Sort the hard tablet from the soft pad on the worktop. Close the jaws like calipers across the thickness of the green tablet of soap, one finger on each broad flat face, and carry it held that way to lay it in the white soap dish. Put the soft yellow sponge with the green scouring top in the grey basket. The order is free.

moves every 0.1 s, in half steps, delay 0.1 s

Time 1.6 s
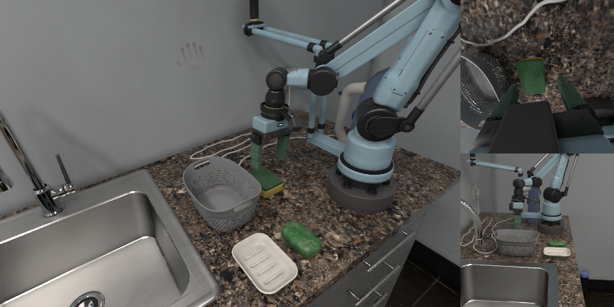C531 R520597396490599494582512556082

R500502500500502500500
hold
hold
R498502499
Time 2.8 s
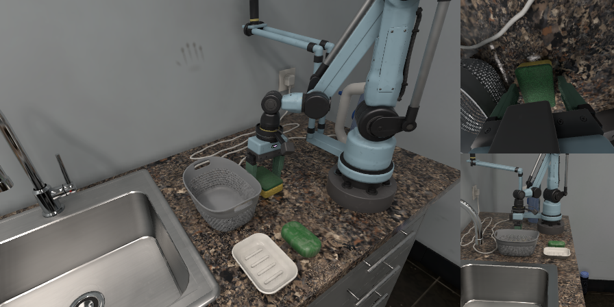C531 R515609392490599494583512555082

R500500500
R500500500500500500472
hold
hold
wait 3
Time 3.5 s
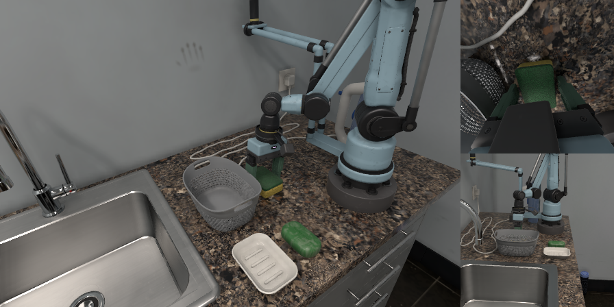C531 R515610392490599494583512554074

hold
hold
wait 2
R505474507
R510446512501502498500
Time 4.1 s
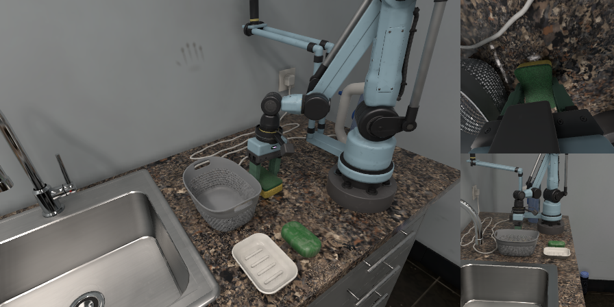C531 R515609392490599493583512554056

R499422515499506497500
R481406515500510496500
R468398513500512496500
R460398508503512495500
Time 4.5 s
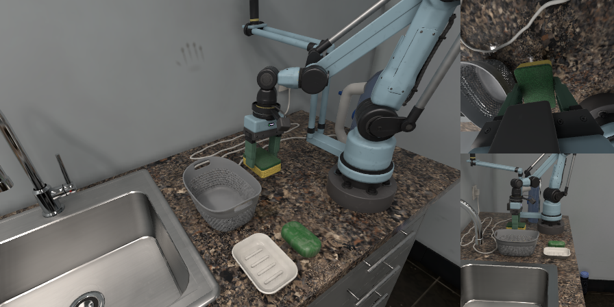C531 R514592395492599494586510550065

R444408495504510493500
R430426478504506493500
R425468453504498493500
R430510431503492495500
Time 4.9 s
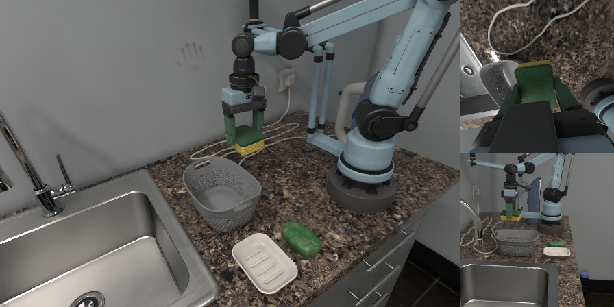C531 R502575393496600497589505546066

R440538418504488497500
R450546416504486497500
R465542429504488497500
R476532447501492498500
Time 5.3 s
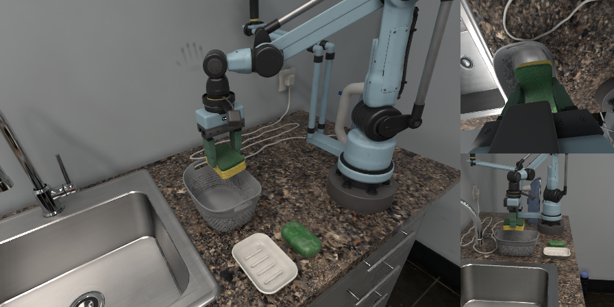C531 R490582377500600500585500553056

R488518471
R497506489
hold
R500500500500498500500
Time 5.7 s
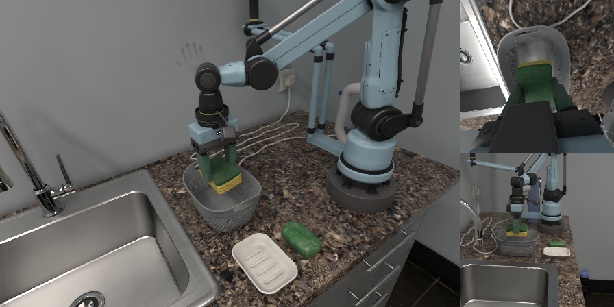C531 R488586371500600500583500555056

hold
R500500500
R500502500
R500524500500506500500
R500550500499510502500
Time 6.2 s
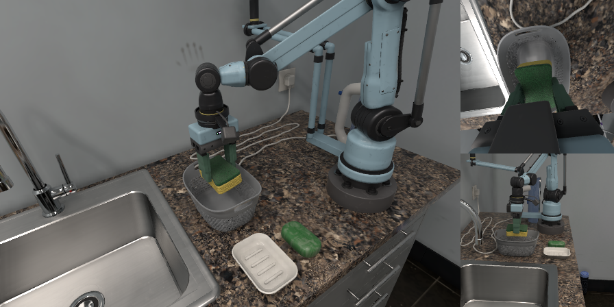C531 R488586371500600500583500556056

R500578500499510502500
R500592500500508500500
R500584500
R500560500500500500517
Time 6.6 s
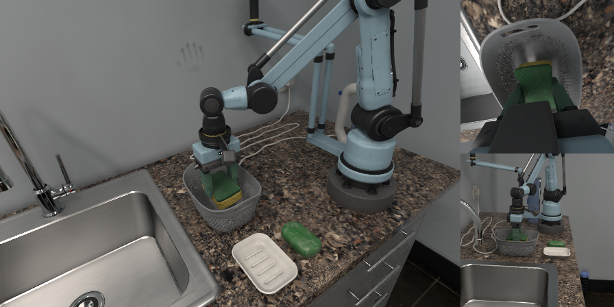C531 R488600371500600500586500550056

R500532500
hold
hold
hold
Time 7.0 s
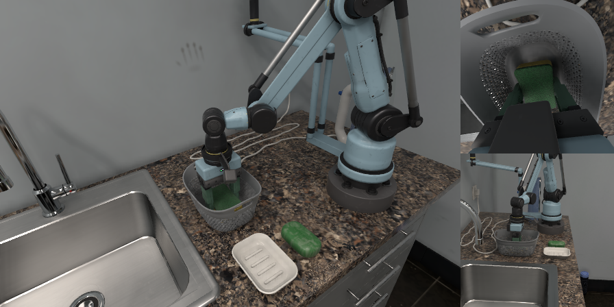C531 R488608371500600500586500550068

hold
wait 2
R500476500
R500448500
R501420498
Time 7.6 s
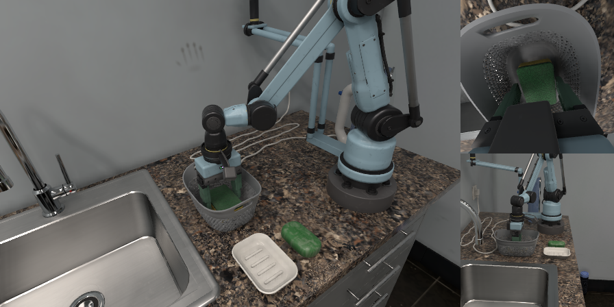C531 R488605371500600500586500550073

R503406495500498500521
R512408477499484497500
R526420455499466493500
R543444432500446491500
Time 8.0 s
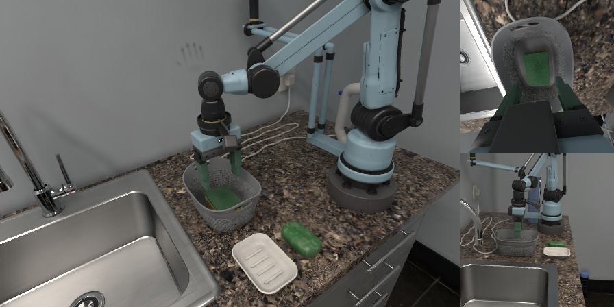C531 R489587368501600500583499556076

R554466420499434488500
R564480419499426488500
R571486422499424486500
R576500434499424486500
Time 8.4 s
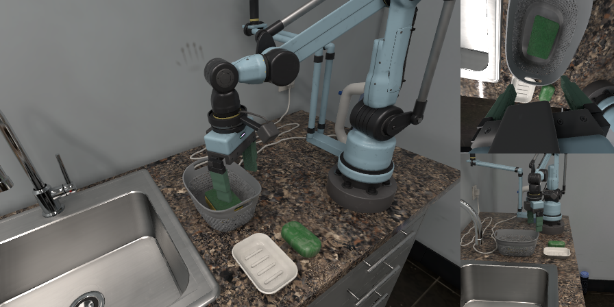C531 R501580353508600502547494588094

R578514447498422483500
R579532463497422480500
R577548475497424480500
R572564489495428479500
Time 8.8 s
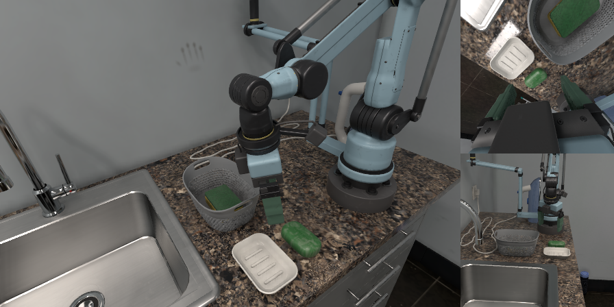C531 R517584343518598509493493599094

R564570498495434479500
R548560503496448482500
R533544502498462487500
R517522502499480493500
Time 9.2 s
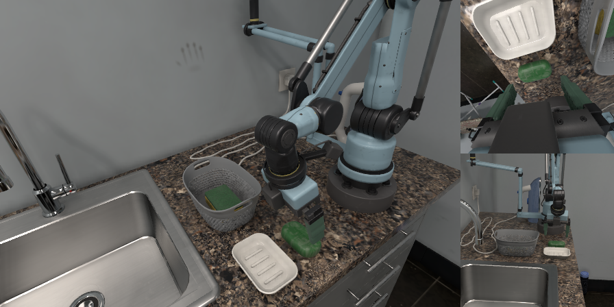C531 R529597342525596515452499587094

hold
R500500500
hold
R500502500
R500516500504502493500
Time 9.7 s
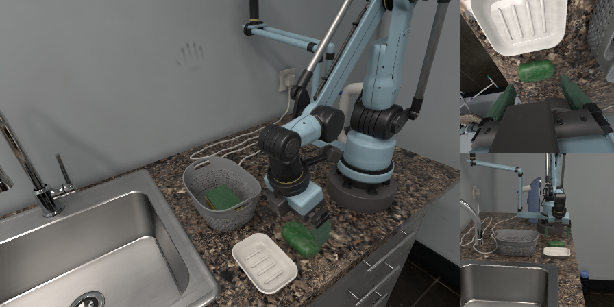C531 R530599342526595517447500585094

R500530500507502488500
R498540499506502489500
R500544500504502493500
R500542500
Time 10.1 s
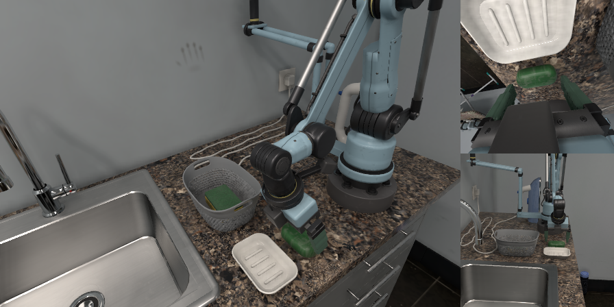C531 R530605342532593519448500585094

R500534500
R500518500
hold
hold
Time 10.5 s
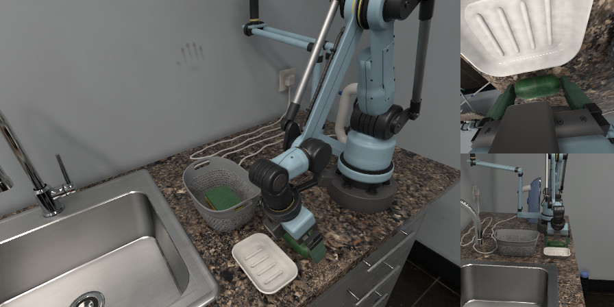C531 R530611342533592520448501585094

R500500500500500500460
R500500500500500500460
R500500500500500500460
hold
R500500500500500500490
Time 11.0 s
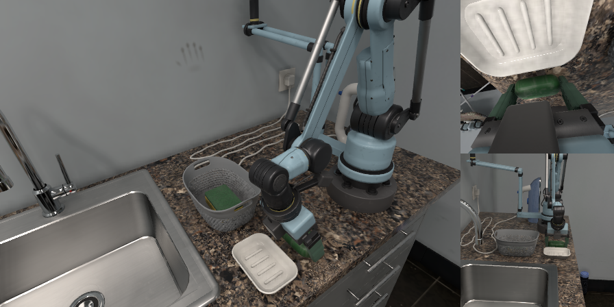C531 R530611342533592520448501585085

R500500500500500500490
R500500500502500501490
R500500500502500501490
R500500500500500500500
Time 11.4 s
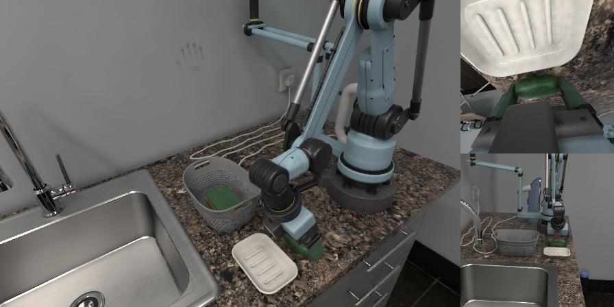C531 R530611342533592520448500585084

hold
hold
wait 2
R503500495500518500500
R507500490500540500500
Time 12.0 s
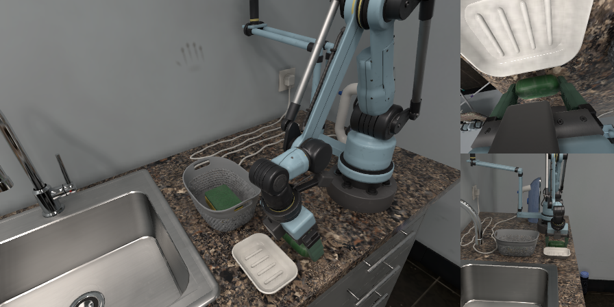C531 R530611342533592520449500586084

R513500484500560500500
R514500483500570500500
R513500480500576500500
R513500480500578500500
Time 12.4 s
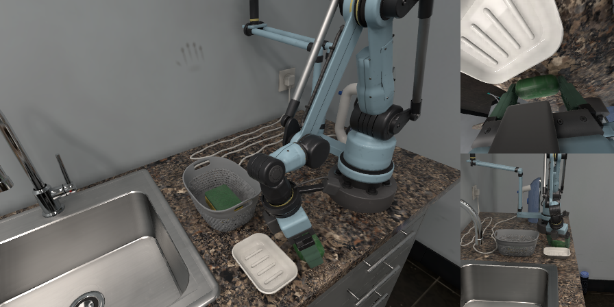C531 R533611339539592504490500600084

R513500480500578500500
R510500481500574500500
R509500484501560498500
R506500489500544500511
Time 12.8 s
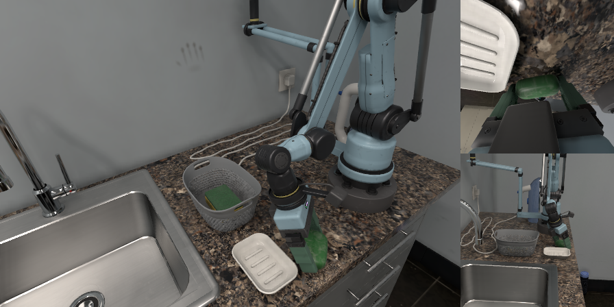C531 R535611335535592483542500591084

R503500495500524500500
hold
hold
hold
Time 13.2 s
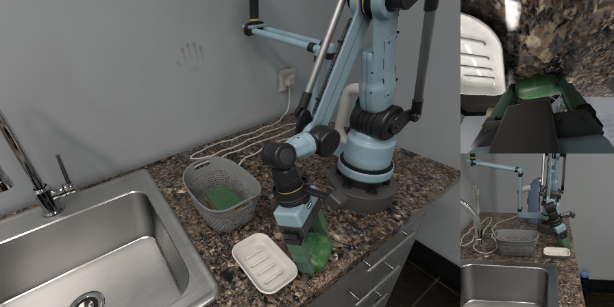C531 R536611334532592478556500583090

hold
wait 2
R501498498494500490500
R504496497486500479500
R505496496479500471500
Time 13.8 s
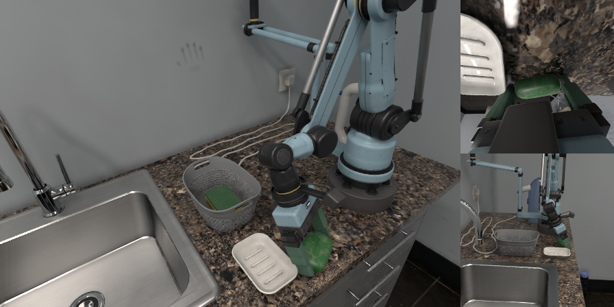C531 R536611334537590476556500583094

R506496497477500467500
R504496497480500469500
R503498499485500476460
R503500499492500489460
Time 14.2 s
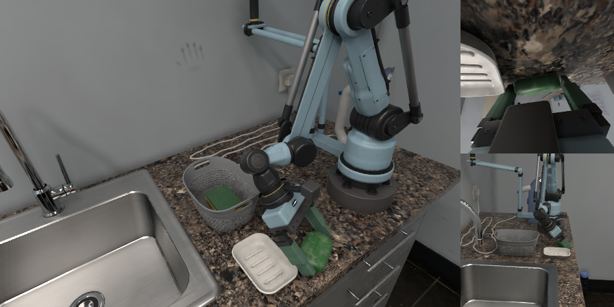C531 R537610333554576464556500583094

R501500498497500496460
R500500500
hold
R500502500500500500460
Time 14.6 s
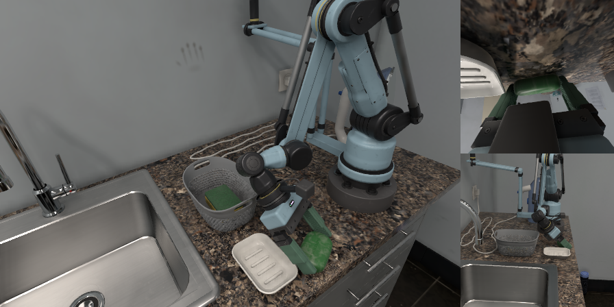C531 R537610333557573462556500583086

R500502500500500500490
R500502500500500500490
R500502500500500500490
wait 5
R499490502507502508500
R498482504514502517500
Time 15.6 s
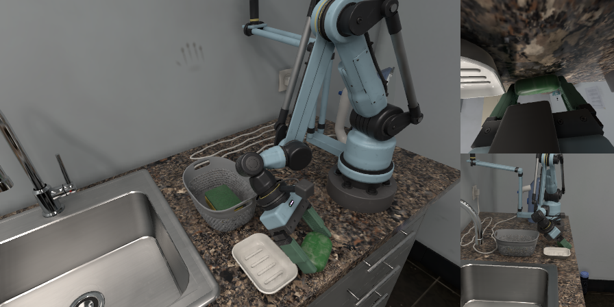C531 R537610333557573462555500583084

R498484504523504524500
R495490504529508531500
R496494507531508535500
R495496509531508535500
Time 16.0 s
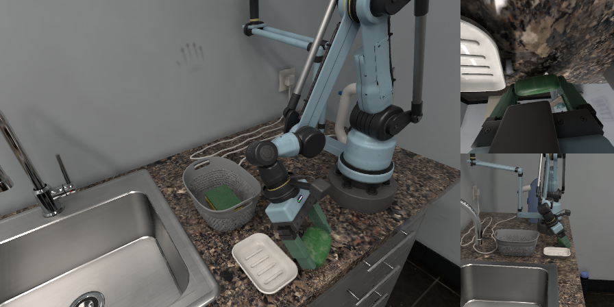C531 R536607334543586472558497581084

R495498509533508536500
R495496509534508534500
R494496511534508534500
R494498511531508535500
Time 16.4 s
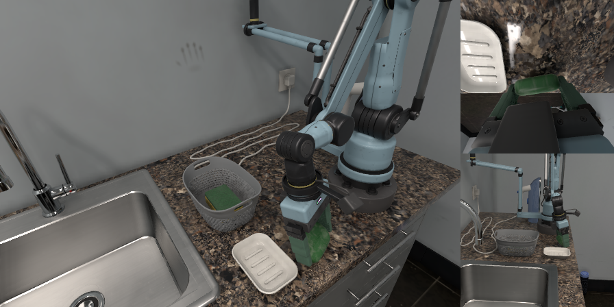C531 R536606336519598493564493576084

R495498509531508535500
R494498508532508538500
R494498508532508538500
R494500508530508537500
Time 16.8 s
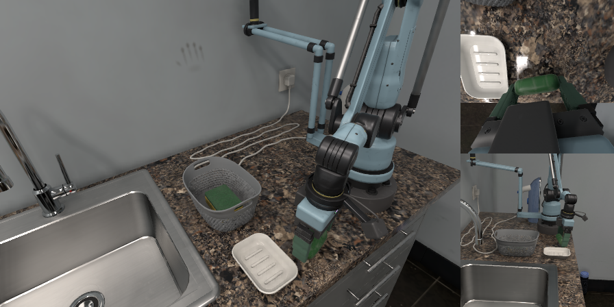C531 R534606338493599516570493571084

R494500508531508535500
R495500509533508536500
R495498509534508534500
R498500508529508531500
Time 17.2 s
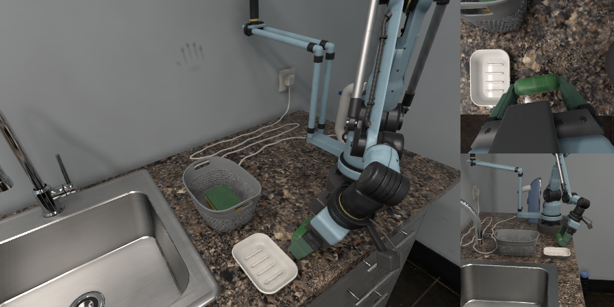C531 R533606339470587538575497566084

R499510506522506523500
R500518504513504514511
R499514502508502506500
hold
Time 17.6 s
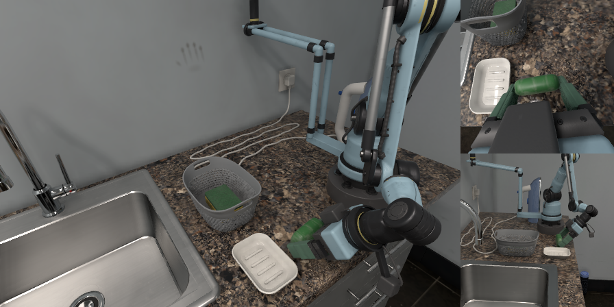C531 R533608341458574553578500562084

hold
hold
hold
hold
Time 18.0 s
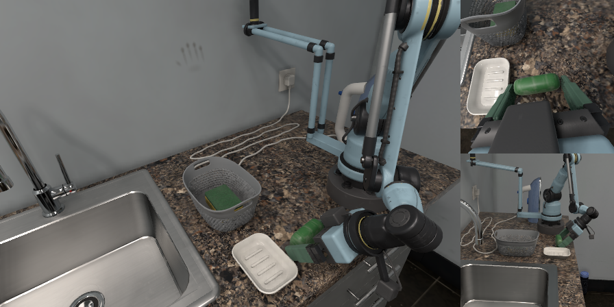C531 R533608341457572554579500562094

hold
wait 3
R500474500
R500444500
R500416500
